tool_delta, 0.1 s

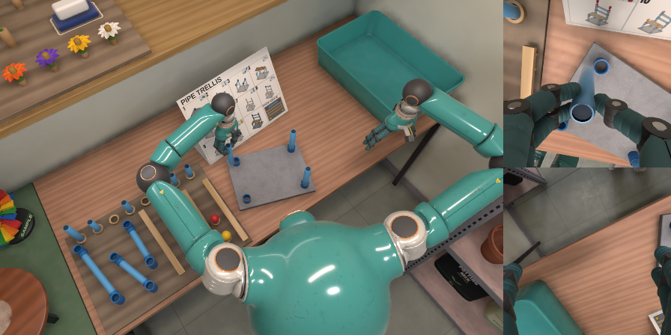R 419 995 641, 0 100 0, -98 0 -18, 126, tips 0 -75 146, 12 74 147, -12 74 147. L -110 1095 688, -1 100 -1, 71 1 70, 11, tips 0 13 145, 12 -14 146, -12 -16 146. Base. Camera 2093, -2 88 48, 100 3 0

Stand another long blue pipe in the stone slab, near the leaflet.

R500500500500500500500 L500522502499500500489t500473485i500521490m500523489
